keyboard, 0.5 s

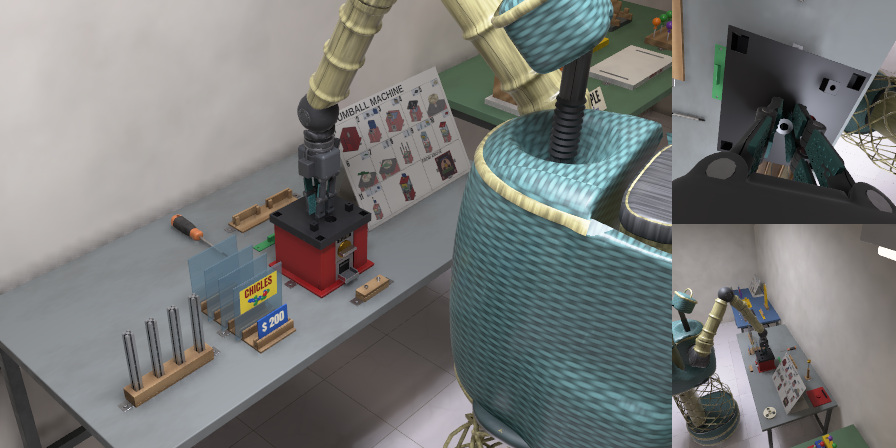R -38 1025 1621, 1 100 -1, 72 -1 -70, 15. Base. Camera 1191, 0 55 83, 100 0 0

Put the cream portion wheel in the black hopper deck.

> r1 z20
